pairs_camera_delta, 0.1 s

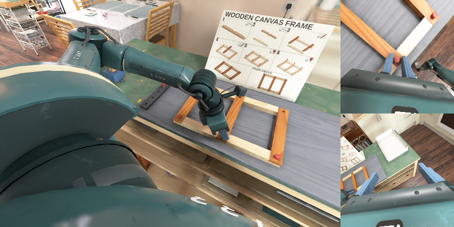R 487 126 -54, 57 9 82, 63 60 -50, 110. L 175 63 539, 46 64 62, -2 70 -71, 23. Base. Head 51 46. Camera 1336, 0 -70 -72

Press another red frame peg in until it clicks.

R: position x=+0 y=+0 z=+0 | L: position x=+1 y=-13 z=-12 rotation rx=+0.0 ry=+0.1 rz=-0.1 | base forward=+0 left=+0 turn_left=+0.0
